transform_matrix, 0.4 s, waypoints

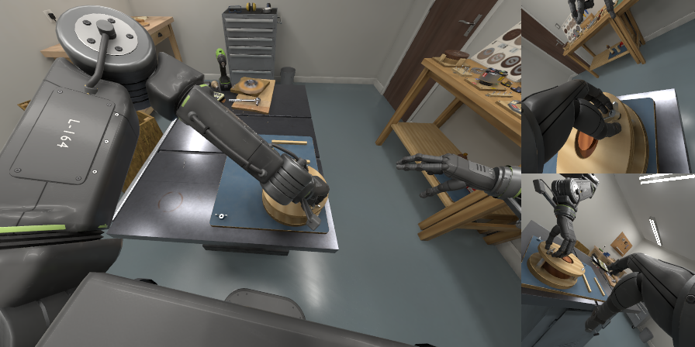R 441 -303 181, 24 52 -82, 35 74 58, 81, tips 12 -11 103, 20 89 104, 5 90 106, -9 34 56, -18 33 50. L 378 -78 103, 3 -2 -100, -69 72 -3, 25, tips 13 -21 105, 17 -58 105, 3 -59 105, -10 -59 102, -23 -60 92. Base. Camera 128 12 516, 62 12 -78, 18 -98 0
right matrix: -0.904 0.354 0.239 0.441 0.427 0.737 0.525 -0.303 0.010 0.576 -0.817 0.181; gripper: 0.081; thumb: 0.012 -0.011 0.103; index: 0.020 0.089 0.104; middle: 0.005 0.090 0.106; ring: -0.009 0.034 0.056; little: -0.018 0.033 0.050
left matrix: -0.721 -0.692 0.032 0.378 -0.692 0.721 -0.015 -0.078 -0.013 -0.033 -0.999 0.103; gripper: 0.025; thumb: 0.013 -0.021 0.105; index: 0.017 -0.058 0.105; middle: 0.003 -0.059 0.105; ring: -0.010 -0.059 0.102; little: -0.023 -0.060 0.092
base: 0.000 0.000 0.000

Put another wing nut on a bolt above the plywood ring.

right matrix: -0.904 0.354 0.239 0.441 0.427 0.736 0.525 -0.303 0.010 0.577 -0.817 0.181; gripper: 0.080; thumb: 0.012 -0.011 0.104; middle: 0.005 0.089 0.106; ring: -0.009 0.033 0.056
left matrix: -0.709 -0.704 0.031 0.380 -0.705 0.709 -0.013 -0.076 -0.013 -0.032 -0.999 0.129; gripper: 0.028; thumb: 0.013 -0.019 0.105; index: 0.017 -0.060 0.105; ring: -0.010 -0.060 0.102; little: -0.023 -0.061 0.092
